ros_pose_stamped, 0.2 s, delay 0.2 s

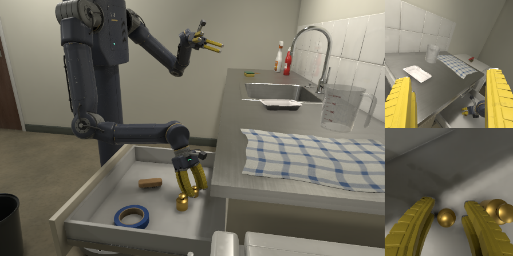R 574 -417 24, 40 -27 -88, -55 -84 0, 49. L 553 70 554, 68 -73 -7, -65 -65 40, 110. Camera 699 -1206 586, -17 92 -35, 98 19 2
right_pose: {position: {x: 0.5745, y: -0.4167, z: 0.0240}, orientation: {x: 0.928, y: -0.276, z: 0.239, w: 0.072}}
right_gripper: {position: 0.0492}
left_pose: {position: {x: 0.5535, y: 0.0703, z: 0.5544}, orientation: {x: 0.716, y: -0.149, z: 0.557, w: 0.393}}
left_gripper: {position: 0.1101}

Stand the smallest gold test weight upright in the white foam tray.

right_pose: {position: {x: 0.5762, y: -0.4177, z: 0.0205}, orientation: {x: 0.928, y: -0.276, z: 0.239, w: 0.072}}
right_gripper: {position: 0.0003}
left_pose: {position: {x: 0.5534, y: 0.0704, z: 0.5544}, orientation: {x: 0.716, y: -0.149, z: 0.557, w: 0.394}}
